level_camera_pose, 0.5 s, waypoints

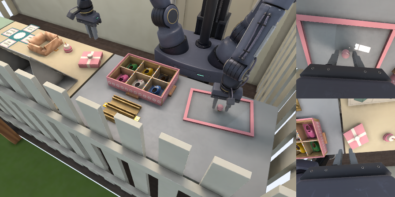R -296 551 870, 0 100 0, -88 0 47, 20. L 294 702 519, 0 100 0, -95 0 31, 44. Base. Camera 732, -3 77 63, 100 4 0
R426638468500600500412500547020 L573675380500600500405500531044 B500500500

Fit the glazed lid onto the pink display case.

L574677380500600500405500531004
